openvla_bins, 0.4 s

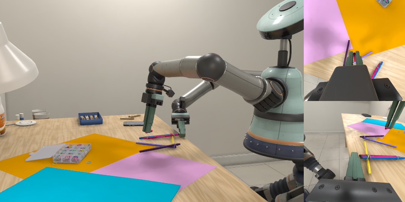R 131 140 1508, 2 51 -86, -100 1 -1, 0. L -19 107 1345, -18 98 0, -65 -12 75, 8. Camera 417, 0 -98 -17

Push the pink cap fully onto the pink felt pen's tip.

128 128 128 128 128 128 0 103 127 180 128 177 136 0
